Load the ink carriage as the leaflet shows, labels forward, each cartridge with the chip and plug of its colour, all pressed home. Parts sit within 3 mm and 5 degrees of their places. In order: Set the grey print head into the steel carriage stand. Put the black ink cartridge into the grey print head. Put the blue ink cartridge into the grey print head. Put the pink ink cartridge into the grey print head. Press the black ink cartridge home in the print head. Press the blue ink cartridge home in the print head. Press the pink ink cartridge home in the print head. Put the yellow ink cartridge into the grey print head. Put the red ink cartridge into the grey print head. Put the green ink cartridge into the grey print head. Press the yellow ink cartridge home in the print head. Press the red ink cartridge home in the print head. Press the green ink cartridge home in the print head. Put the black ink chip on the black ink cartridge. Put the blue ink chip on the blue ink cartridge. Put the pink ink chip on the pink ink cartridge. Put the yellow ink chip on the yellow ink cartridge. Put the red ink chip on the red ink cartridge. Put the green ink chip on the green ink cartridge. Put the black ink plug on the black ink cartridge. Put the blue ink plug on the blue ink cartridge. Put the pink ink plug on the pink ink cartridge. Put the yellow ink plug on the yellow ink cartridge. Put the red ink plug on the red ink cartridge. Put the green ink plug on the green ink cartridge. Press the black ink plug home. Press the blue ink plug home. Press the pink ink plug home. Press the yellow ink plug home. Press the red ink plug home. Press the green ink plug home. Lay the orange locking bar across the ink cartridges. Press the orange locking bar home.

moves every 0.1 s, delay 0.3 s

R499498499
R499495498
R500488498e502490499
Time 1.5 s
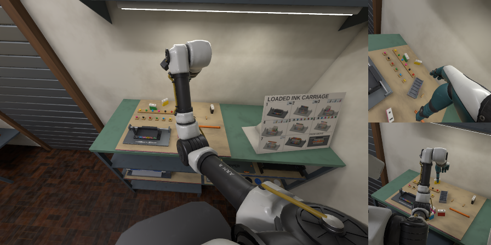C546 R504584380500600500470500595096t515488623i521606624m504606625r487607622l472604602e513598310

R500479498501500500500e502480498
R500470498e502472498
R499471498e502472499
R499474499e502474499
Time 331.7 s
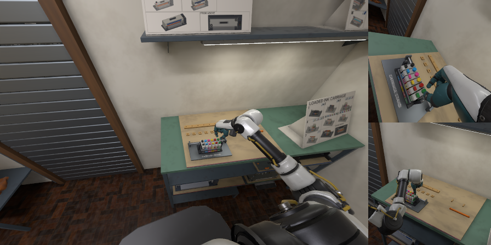C544 R554640366500600500431500572003t515533624i516561625m507544567r490542560l478540554e603608278

R484499494500511500500m499500502r500500502l500500502
R470499489501522500500i500505500m499500502r500500502
R463499488501527500500m500500502r500500502
R465498489500526500500m500500502
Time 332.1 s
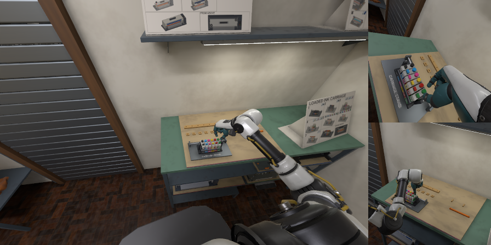C544 R553640365500600500435500576011t515528624i515565625m507544572r490541563l478539558e600611277

R467498489500525499500r500499501
R469498489500524499500r500499501
R475501490500519499500
R483503493499513499500
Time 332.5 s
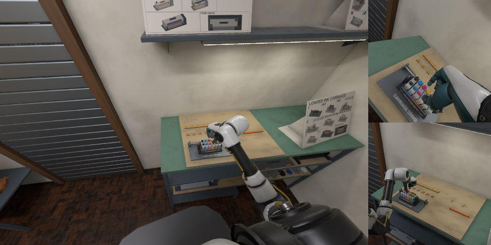C544 R539640361499600501467499594014t515526624i515568625m506544574r490541565l478539559e570632274

R491505496499507499500
R497505498
R499506499
R499506499
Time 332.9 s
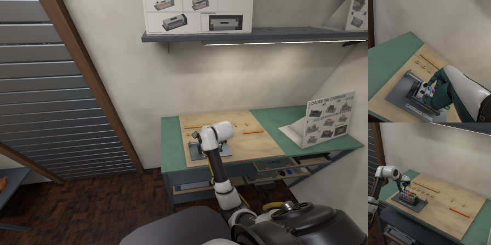C544 R532641359500600500487500599014t515526624i515568625m506544574r490540566l478539559e547637270

R499507498
R499505498
R499502498i499500501
R499498499
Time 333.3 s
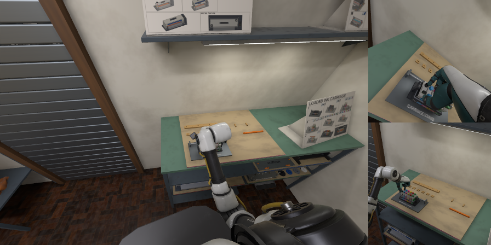C544 R532643359500600501487499599014t515526624i515567625m506544574r490540566l478539559e546638269

R501494499
R504491500
R509491501
R513495501
